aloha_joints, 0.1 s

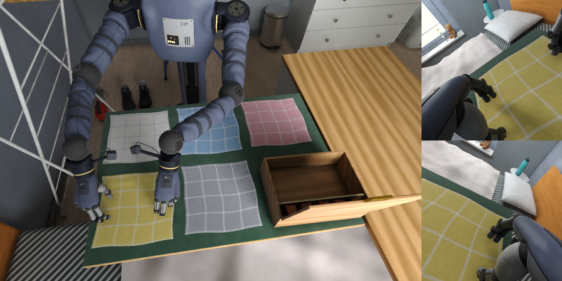R joints 76 15 -68 37 -113 52 -164, 783 -146 26, -2 17 -99, 99 11 0, 54, tips 15 13 124, 24 81 125, 7 82 125, -10 40 66, -22 39 60. L joints 66 4 -53 52 29 -66 48, 746 28 26, 3 -17 -98, -99 -11 -1, 54, tips 15 -12 124, 24 -81 126, 7 -81 125, -10 -41 66, -21 -39 59. Torso joints 577. Base. Camera 1029 220 799, -57 -5 -82, -10 100 0
[1.153, 0.072, -0.917, 0.907, 0.511, -1.158, 0.844, 0.56, 0.015, -0.012, 0.124, 0.024, -0.081, 0.126, 0.007, -0.081, 0.125, -0.010, -0.041, 0.066, -0.021, -0.039, 0.059, 1.322, 0.256, -1.179, 0.640, -1.979, 0.902, -2.854, 0.56, 0.015, 0.013, 0.124, 0.024, 0.081, 0.125, 0.007, 0.082, 0.125, -0.010, 0.040, 0.066, -0.022, 0.039, 0.060, 0.577, 0.000, 0.000, 0.000]

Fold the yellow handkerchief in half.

[1.154, 0.070, -0.915, 0.901, 0.515, -1.158, 0.841, 0.56, 0.015, -0.012, 0.125, 0.024, -0.081, 0.126, 0.007, -0.081, 0.125, -0.010, -0.041, 0.066, -0.021, -0.039, 0.059, 1.323, 0.249, -1.174, 0.624, -1.969, 0.905, -2.872, 0.56, 0.015, 0.013, 0.124, 0.024, 0.081, 0.125, 0.007, 0.082, 0.125, -0.010, 0.040, 0.066, -0.021, 0.039, 0.060, 0.577, 0.000, 0.000, 0.000]
